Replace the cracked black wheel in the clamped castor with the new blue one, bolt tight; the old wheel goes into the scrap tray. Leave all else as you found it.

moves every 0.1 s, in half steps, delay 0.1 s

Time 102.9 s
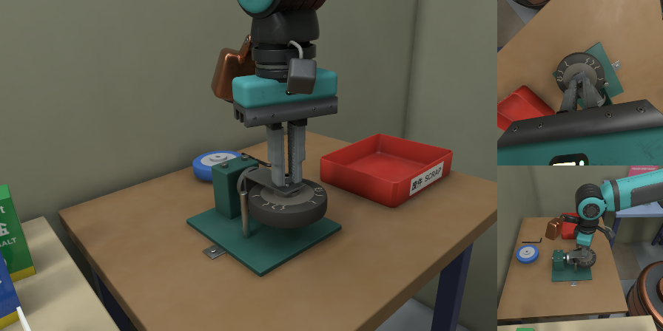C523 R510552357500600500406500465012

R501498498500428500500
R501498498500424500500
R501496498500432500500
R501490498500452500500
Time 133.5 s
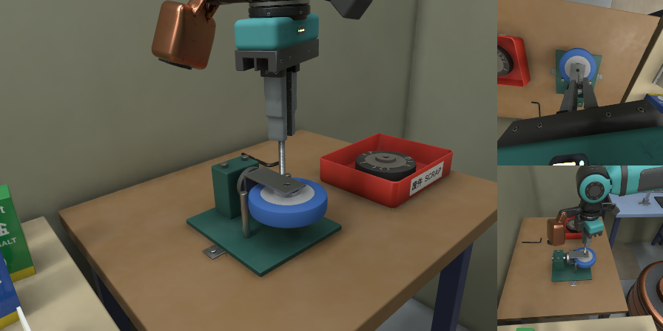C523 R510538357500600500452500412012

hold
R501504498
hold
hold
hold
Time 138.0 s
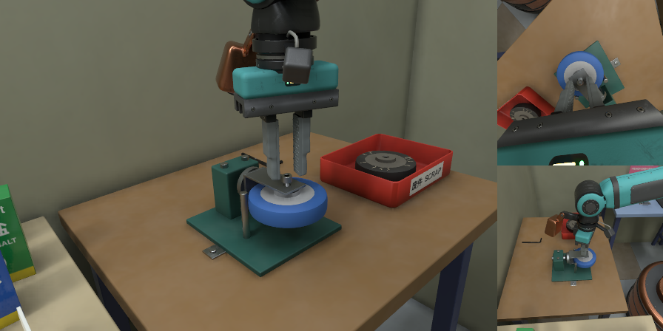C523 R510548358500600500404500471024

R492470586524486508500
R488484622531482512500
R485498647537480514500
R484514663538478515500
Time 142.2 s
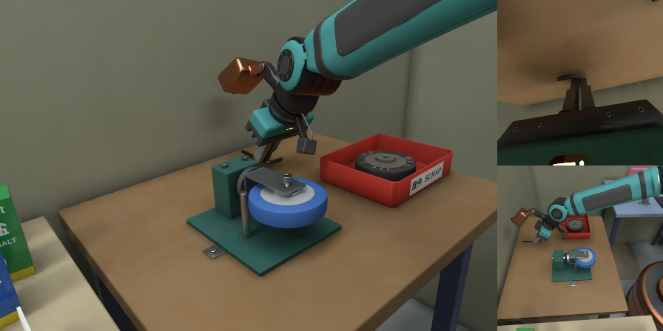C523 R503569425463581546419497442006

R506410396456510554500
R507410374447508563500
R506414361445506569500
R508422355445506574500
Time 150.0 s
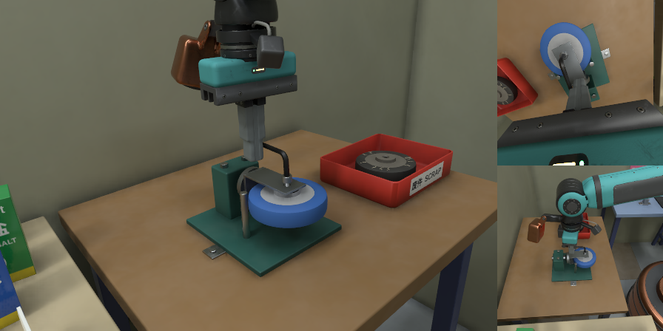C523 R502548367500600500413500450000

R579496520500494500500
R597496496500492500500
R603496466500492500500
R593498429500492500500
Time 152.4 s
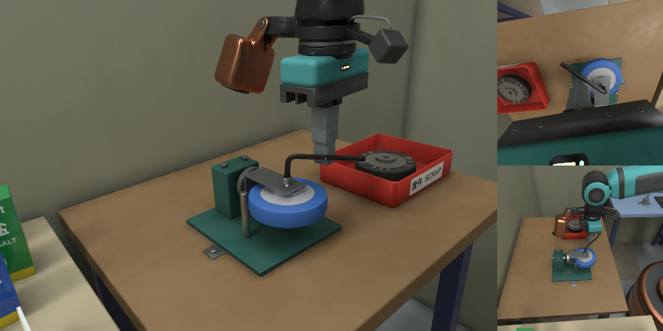C523 R522547353500600500431500427000

R425498409500490500500
R398498446500490500500
R386498484500492500500
R390498529499492502500
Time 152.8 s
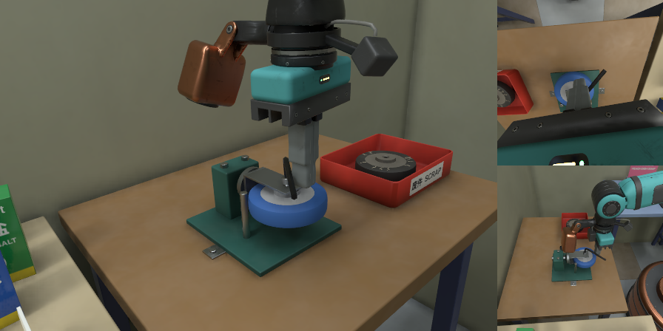C523 R509547345500600501435501424000

R407498568499492502500
R442498598499490502500
R481498615500490500500
R529498610500490500500
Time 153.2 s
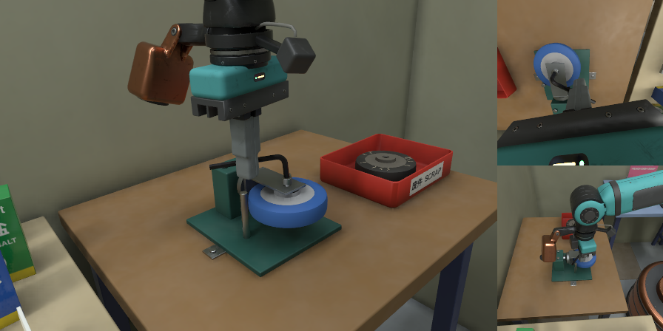C523 R498547359500600500439500421000

R567498595500492500500
R599496561500492500500
R617496525502492501500
R617496478502490501500
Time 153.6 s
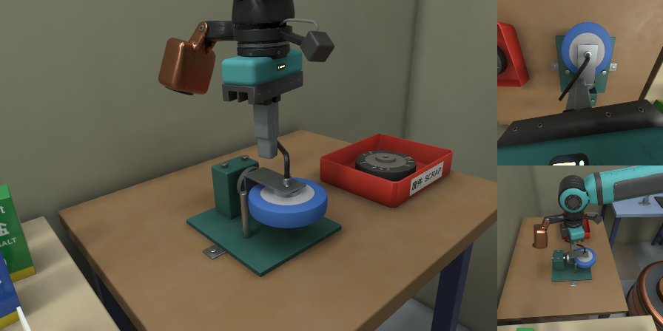C523 R510547369500600499442499418000

R603498439502490501500
R568498406500490500500
R530498386501490498500
R485498383500492497500
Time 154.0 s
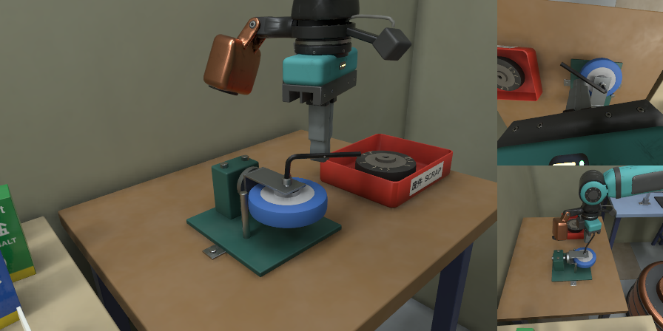C523 R522547358499600500446500416000

R446498394500492497500
R413498425498492499500
R390498461499490502500
R387498507499490502500
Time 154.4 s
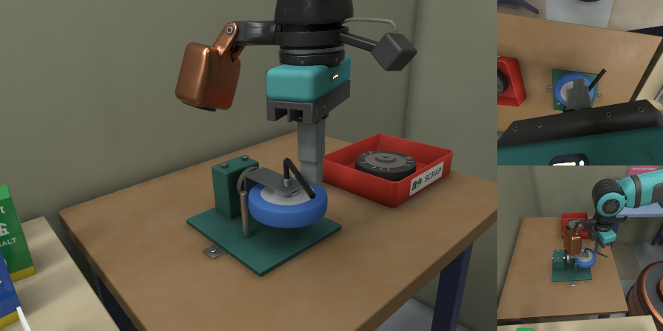C523 R512547345500600500450500413000

R395498547499490502500
R422498584500492500500
R457498607500492500500
R504498614500492500500
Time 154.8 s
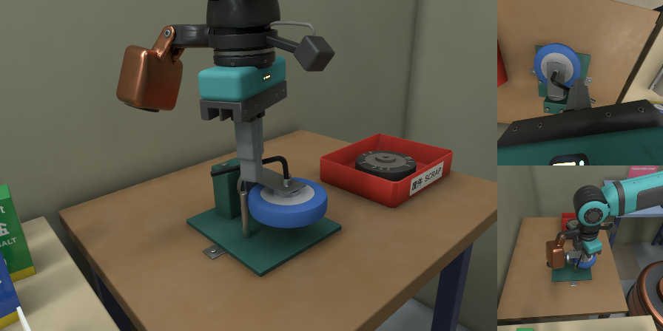C523 R498547354500600500455500411000

R546498607500492503500
R585498581502490501500
R608496548502490501500
R618496501500490500500
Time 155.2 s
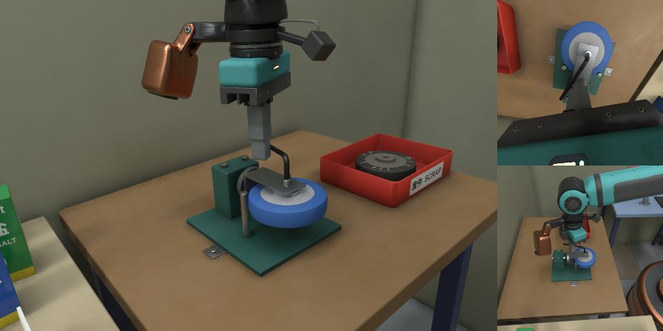C523 R507548369500600500459500409000

R612496460500492500500
R589498421500492500500
R556498395501492498500
R510498384501490498500
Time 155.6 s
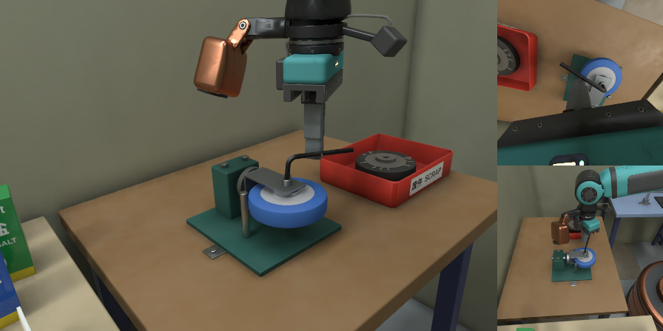C523 R522547360499600500464499407000

R469498386501490498500
R428498409500490500500
R401498439500492500500
R390498478499492502500
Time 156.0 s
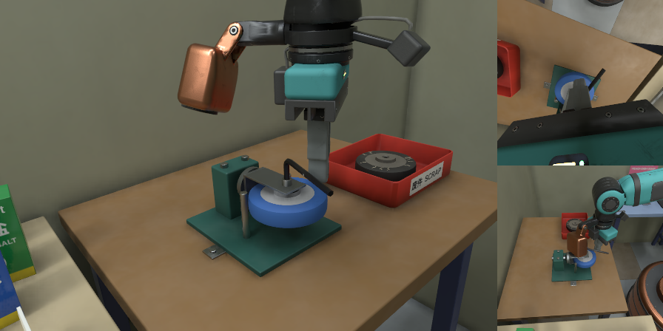C523 R515547345500600500469500405000

R393498512499492502500
R413498539499492502500
R436498555
R459498557500494500500
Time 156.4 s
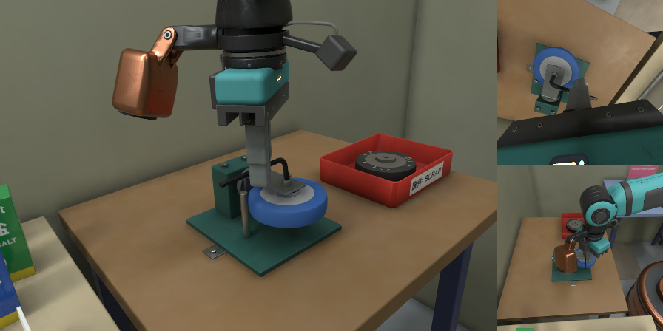C523 R500547349500600500472500404000

R477498555
R489498546
R496498539
R501498530502498501500
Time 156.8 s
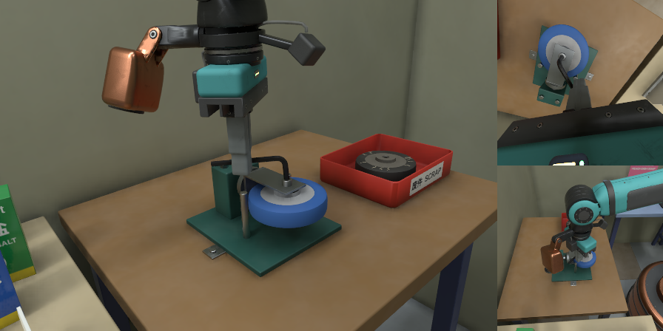C523 R497547356500600500474500403000

R501498526
R503498517502498501500
hold
R500498510
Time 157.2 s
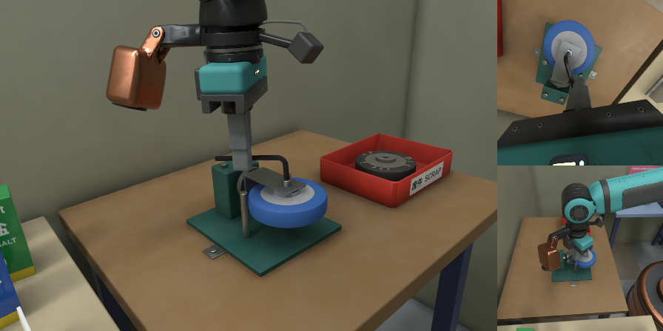C523 R497547358500600499475499403000

hold
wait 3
R500496497
R500492483502498501500
R503484465499500504500
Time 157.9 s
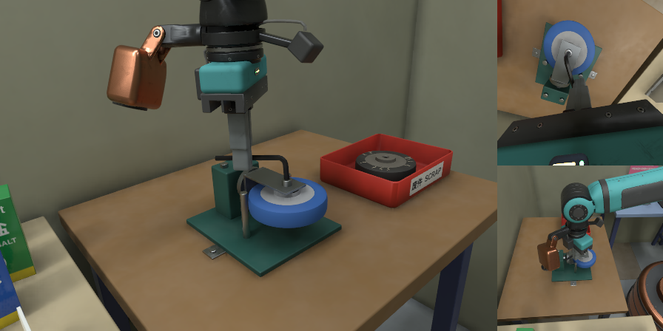C523 R497547358500600499474499403000

R505474452491504509500
R513460455476514520500
R519448470458524531500
R526446494438534544500
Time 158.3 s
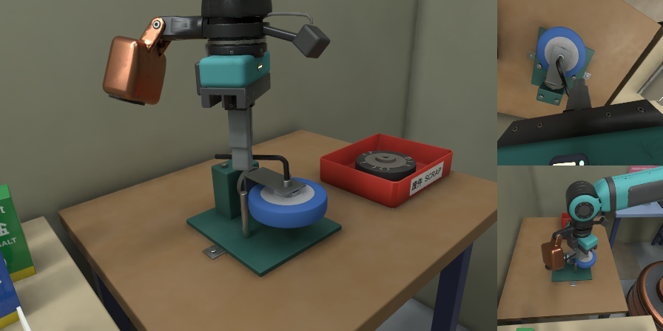C523 R497544352495600493472492405000

R532446513424540554500
R536456528415540560500
R538468537410538563524
R540484541409536565500
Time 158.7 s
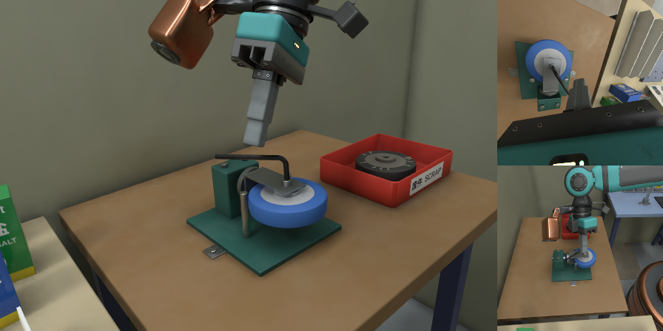C523 R502536354464585461462448423000

R537502544408534567500
R532520541410530566500
R528536537413528563500
R516544526424522554500
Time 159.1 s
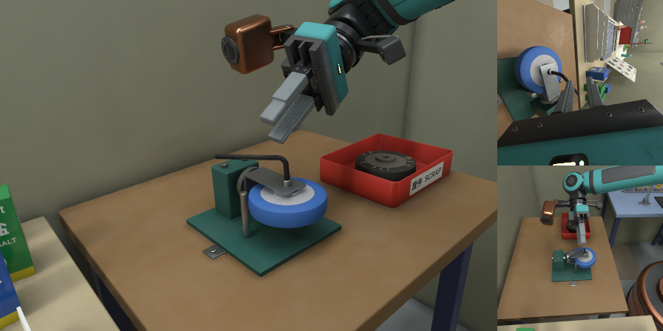C523 R507537360432541439477409464024

R507544515438516544500
R491534499459510530500
R479522485476504517500
R471508475
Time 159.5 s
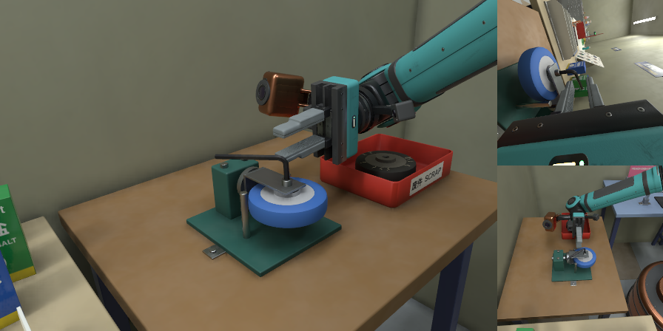C523 R507544362421502438499400498024

R470502473495500504500
R480500480
R488498489
hold
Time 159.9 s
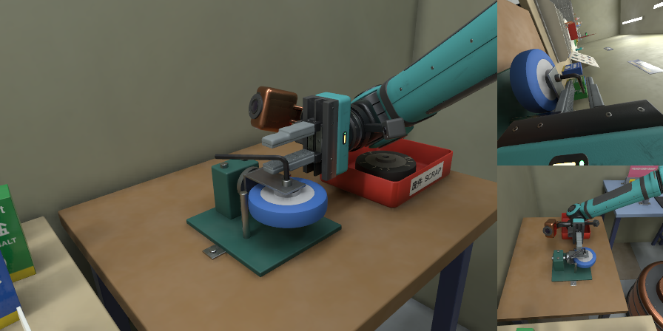C523 R504544359421500438501400500024

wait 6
R500498497
hold
hold
hold
hold
R500498497
hold
hold
R500498497500500500476
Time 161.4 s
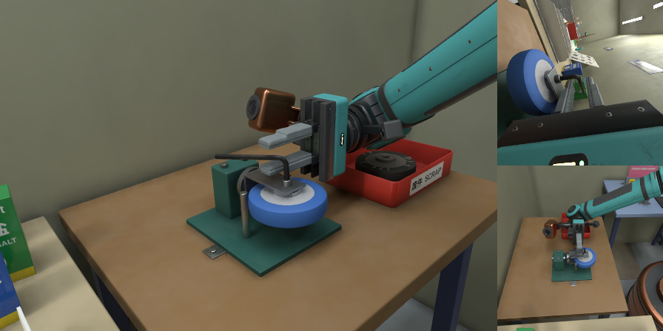C523 R503544359421500438501400500024

R500496497501498498500
hold
hold
R498498499500500500500
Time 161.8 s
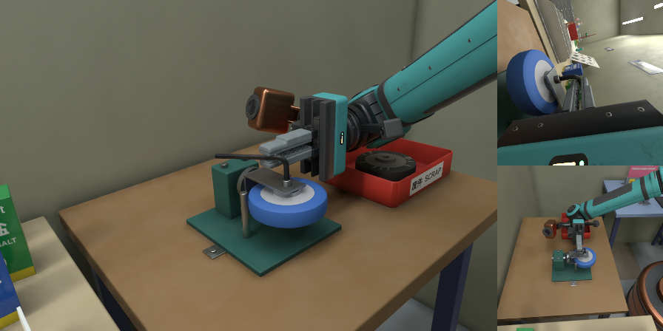C523 R503544359422500438500400500006

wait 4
R498488499
R500478500503500500500
R498470506509502494500
R498468516518506486500
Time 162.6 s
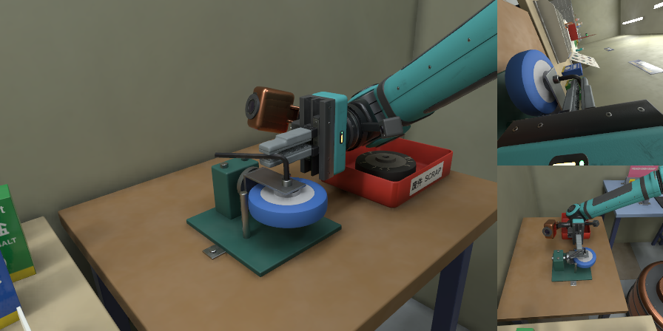C523 R503543359422501438499400500006

R495478538534514470500
R494492563547522455500
R495510590558528443500
R495528610566532436500
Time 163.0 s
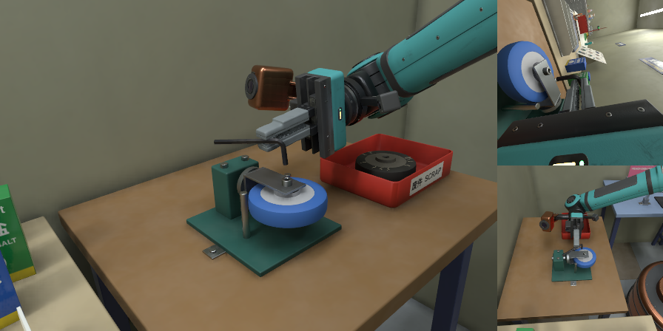C523 R502541367420528447479404480006

R496542625568534436500
R497550634572534438500
R500558640572532441500
R502562642574530445500
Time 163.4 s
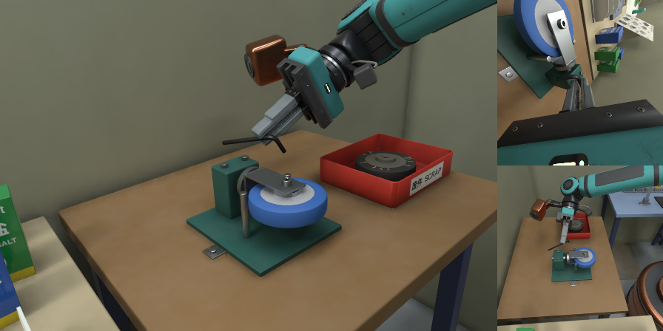C523 R502547384428564473449425459006

R503566643575528448500
R502568642575524453500
R501568639576520456500
R500568633575514461500
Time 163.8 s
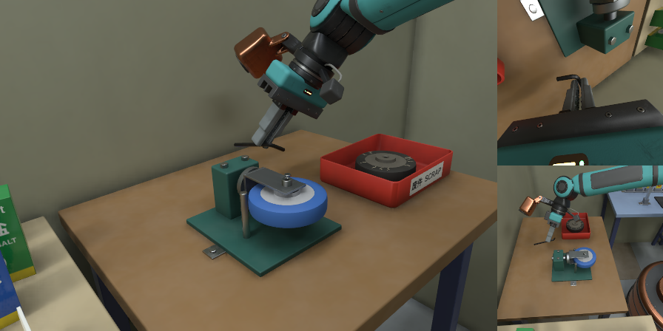C523 R502558407447584511426461446006

R500562613566508466500
R499552588556502474500
R499542553537500482500
R500536527
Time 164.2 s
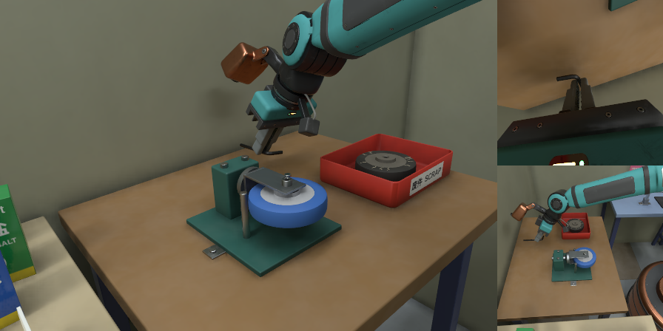C523 R502567424463583542419494441006

R500528507
R500524500
hold
R500508497500500500518
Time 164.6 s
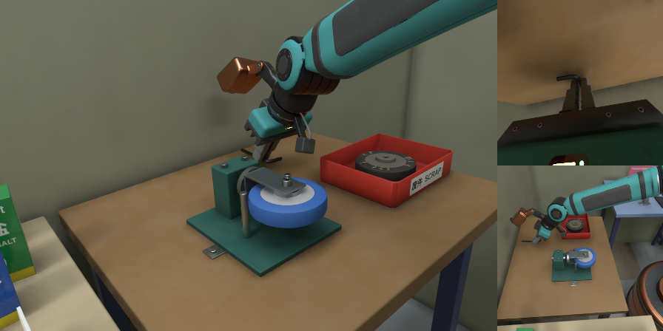C523 R502573426465581547419500441006

hold
hold
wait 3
R501484498
R501468498498500499500
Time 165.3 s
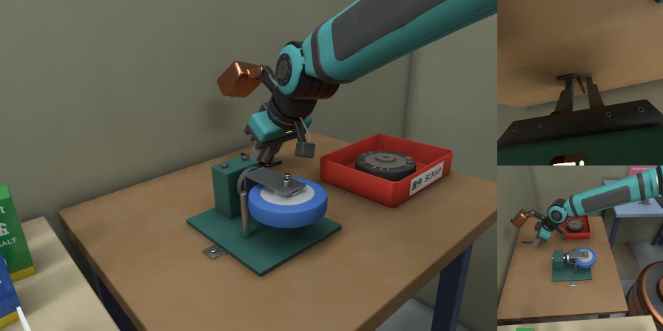C523 R502573426465581547419500441024

R503438492490500493500
R509414484479500485500
R515394472461500472500
R524384460448500460500
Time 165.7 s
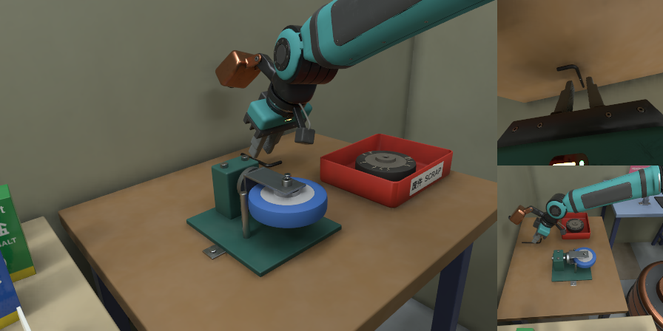C523 R503564425469585542419500441024

R527386455441500455500
R530394455439500454540
R525416461448500463540
R519440470459500471540
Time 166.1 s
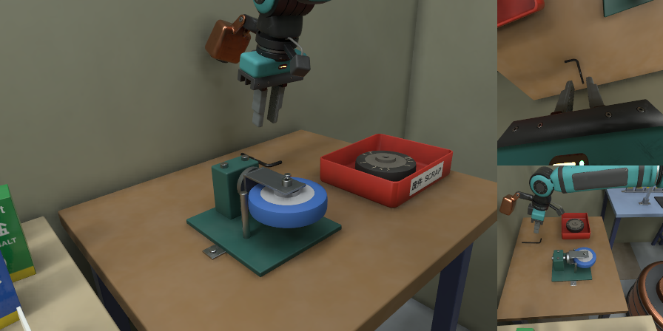C523 R507548419489598514420500441041

R511464481476500482529
hold
hold
hold
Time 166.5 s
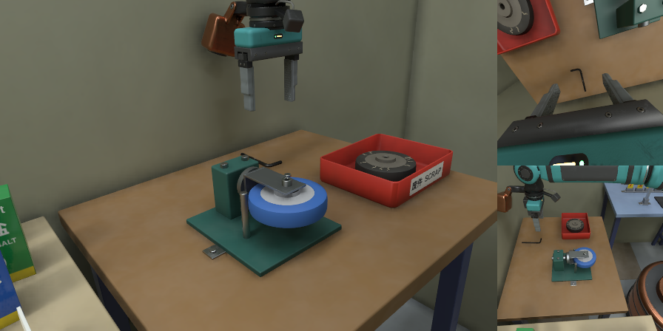C523 R508542416499600501420500441081

R501498498498500499500
hold
hold
hold
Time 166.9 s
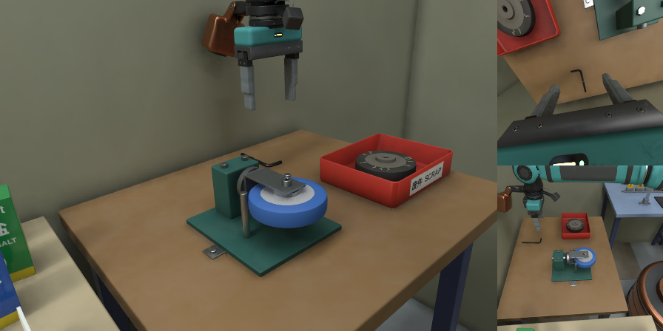C523 R509542416500600500420500441081

hold
hold
hold
hold
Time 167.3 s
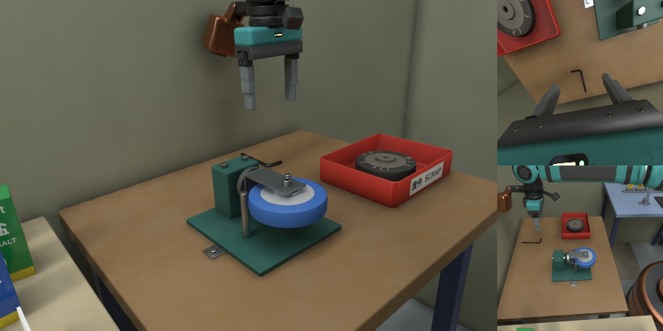C523 R509542416500600500420500441081

hold
hold
hold
hold
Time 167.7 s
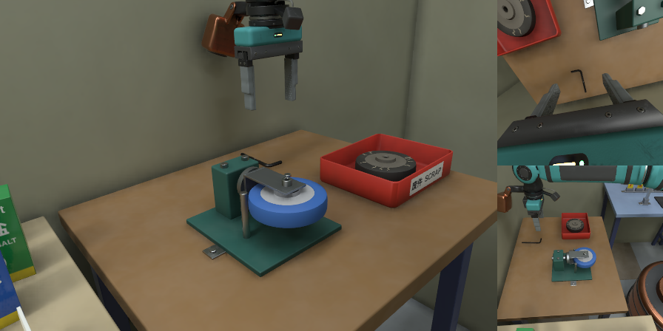C523 R509542416500600500420500441081

done
